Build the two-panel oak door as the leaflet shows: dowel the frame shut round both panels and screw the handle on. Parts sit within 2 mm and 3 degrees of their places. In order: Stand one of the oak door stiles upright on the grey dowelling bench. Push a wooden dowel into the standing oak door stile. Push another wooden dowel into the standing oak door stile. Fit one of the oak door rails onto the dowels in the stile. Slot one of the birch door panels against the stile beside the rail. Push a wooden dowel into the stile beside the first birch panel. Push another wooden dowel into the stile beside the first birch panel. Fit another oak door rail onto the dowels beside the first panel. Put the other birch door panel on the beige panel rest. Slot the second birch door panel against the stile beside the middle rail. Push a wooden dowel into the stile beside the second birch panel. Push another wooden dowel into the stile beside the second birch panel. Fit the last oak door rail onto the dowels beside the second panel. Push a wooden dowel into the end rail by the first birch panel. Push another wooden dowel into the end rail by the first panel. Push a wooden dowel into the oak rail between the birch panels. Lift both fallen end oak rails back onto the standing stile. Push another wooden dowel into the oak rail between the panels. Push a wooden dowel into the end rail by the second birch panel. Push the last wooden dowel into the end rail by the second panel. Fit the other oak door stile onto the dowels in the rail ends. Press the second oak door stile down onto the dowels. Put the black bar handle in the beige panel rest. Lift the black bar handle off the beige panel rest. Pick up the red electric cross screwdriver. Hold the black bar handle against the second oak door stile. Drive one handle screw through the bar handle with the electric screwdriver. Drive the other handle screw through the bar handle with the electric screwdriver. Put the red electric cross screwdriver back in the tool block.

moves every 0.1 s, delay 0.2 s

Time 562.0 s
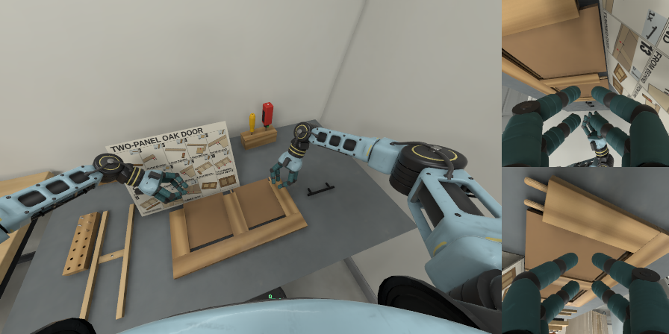C551 R534640344462587468566501425014t519484631i519515631m481515631r481485631e591567300 L440631328572570507491500600012t519515630i519486631m481486631r481514630e382566255

R560485516493538516500
R556486514494536515500 L500500500
R540490510497526511500
R521494504
L500500499
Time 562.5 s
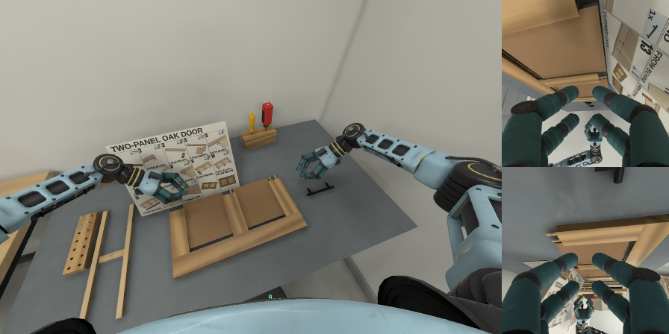C551 R558633351432572489516500401014t519484631i519515631m481515631r481485631e608567288 L440632328571570507491499600014t519515631i519485631m481485631r481515631e381566255

hold
hold
hold
hold
hold
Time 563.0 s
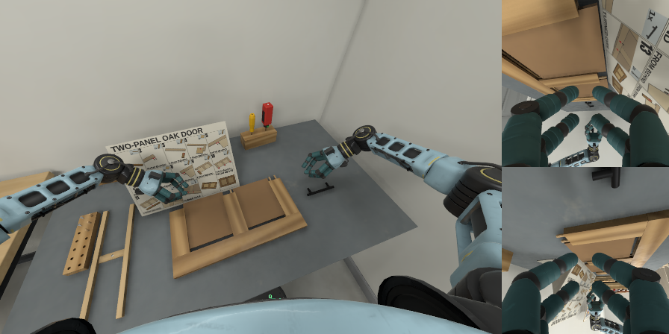C551 R561633352429570494509500400014t519484631i519515631m481515631r481485631e611567284 L440632328571570507491499600014t519515631i519485631m481485631r481515631e381566255

R499500498 L498499499
L498499499499500500500
hold
hold
hold
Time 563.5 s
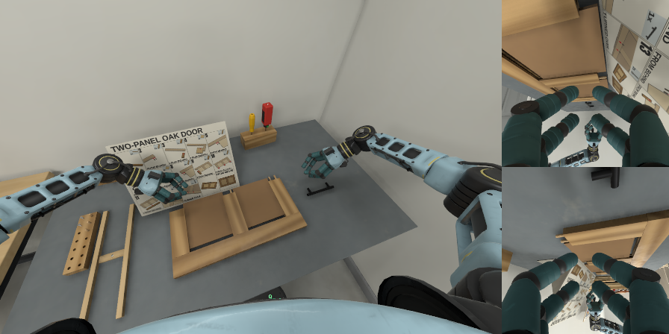C551 R561633352429570493509500400014t519484631i519515631m481515631r481485631e611567284 L439632328571570507491500600014t519515631i519485631m481485631r481515631e381566255

B498498504
B490491516
B480481534
B471472550
B466466559
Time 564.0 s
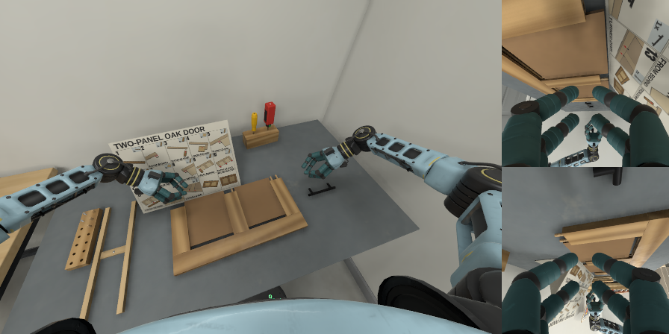C551 R561633351429570493509499400014t519484631i519515631m481515631r481485631e612567282 L440632327572570506491501600014t519515631i519485631m481485631r481515631e382566256

L502498497 B465465559
B469470553
B477478539
B488489521
hold
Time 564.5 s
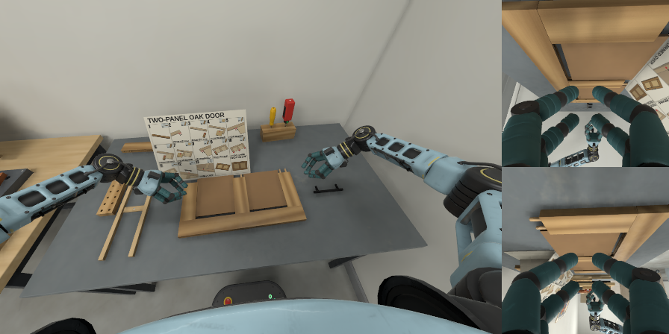C551 R560633353429570494509500400014t519484631i519515631m481515631r481485631e610567286 L439631329571570507491500600014t519515631i519485631m481485631r481515631e379566260

hold
hold
hold
R502498496
hold
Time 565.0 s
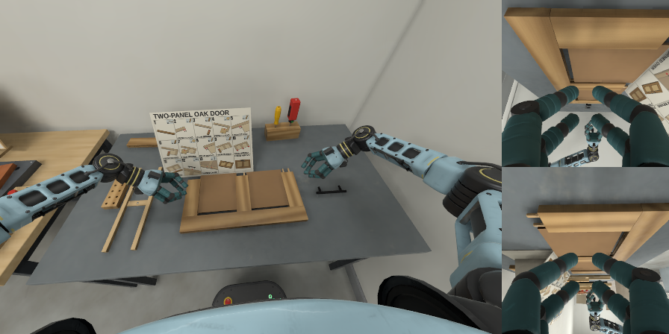C551 R561633352429570493509500400014t519484631i519515631m481515631r481485631e611567284 L440632328572570506491500600014t519515631i519485631m481485631r481515631e382566254

hold
hold
R497522501 L486514512
R495542502 L474528523
R494555502 L468539530
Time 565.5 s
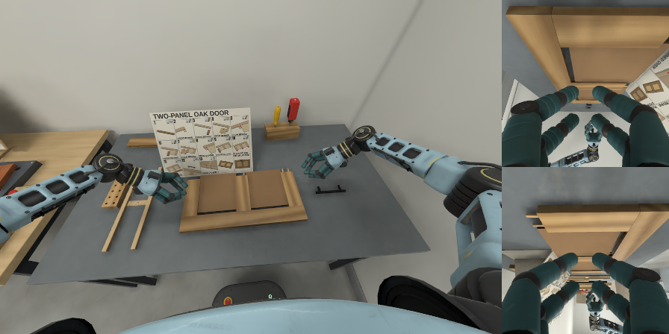C551 R561634352429570494509500400014t519484631i519515631m481515631r481485631e610567285 L438632329571570506491500600014t519515631i519485631m481485631r481515631e382567256

R493551502500500500500 L471542529
R496534500 L480540521
R498517499 L489535512
R500504498 L495524505501499501500
hold
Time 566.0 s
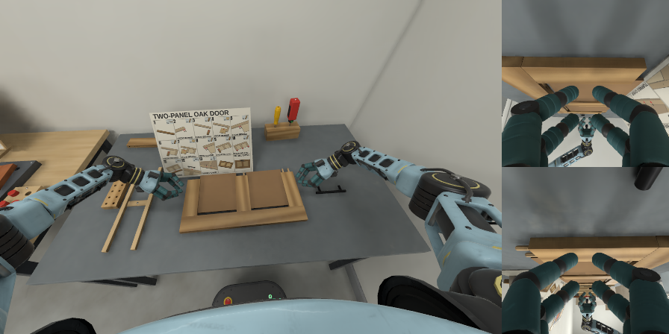C551 R559652353428569493510499400014t519484631i519515631m481515631r481485631e602576288 L428647339572569506491501600014t519515631i519485631m481485631r481515631e390575265

hold
hold
hold
hold
hold
hold
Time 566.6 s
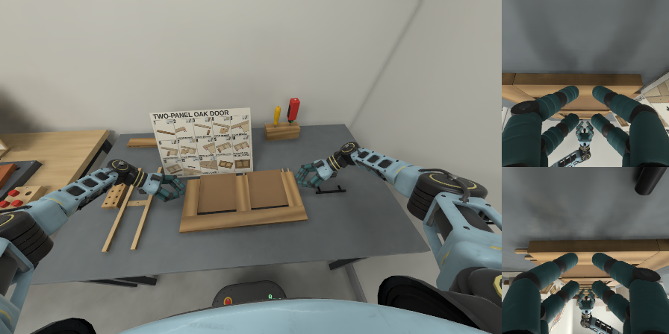C551 R559652353429570493509500400014t519484631i519515631m481515631r481485631e601577289 L427652340572570507490500600014t519515631i519485631m481485631r481515631e394578269

Le503505500
Le504511497
Le506516495
Le507518494
Le508518495
Le509518495
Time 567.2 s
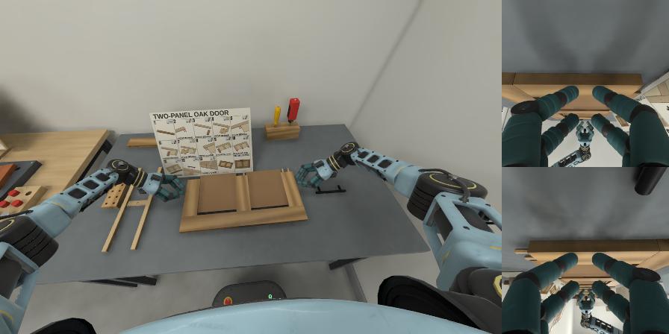C551 R559652353429570493509500400014t519484631i519515631m481515631r481485631e601577289 L428652340571570507491500600014t519515631i519485631m481485631r481515631e395582267

Le510516497
hold
hold
hold
hold
